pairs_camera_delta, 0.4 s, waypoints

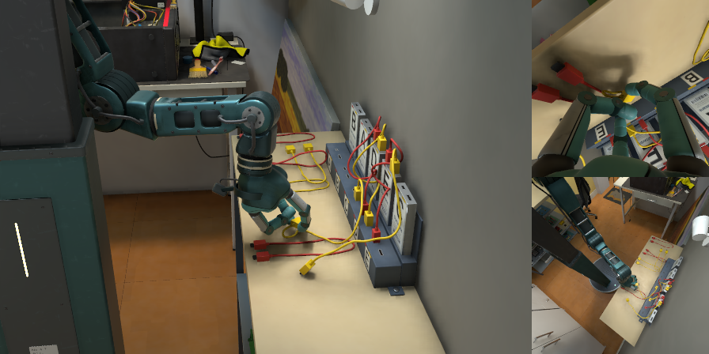R 48 90 1216, 46 63 62, 66 -71 23, 17, tips 0 15 119, 15 9 151, -16 9 154. Base. Camera 688, 0 -88 -48

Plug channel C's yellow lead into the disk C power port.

position x=+13 y=-17 z=-16 rotation rx=+11.9 ry=+21.9 rz=-3.9 grip=-15 thumb thumb_x=+0 thumb_y=+0 thumb_z=+0 index index_x=-15 index_y=-7 index_z=-9 middle middle_x=+19 middle_y=-12 middle_z=-11 | base forward=+0 left=+0 turn_left=+0.0
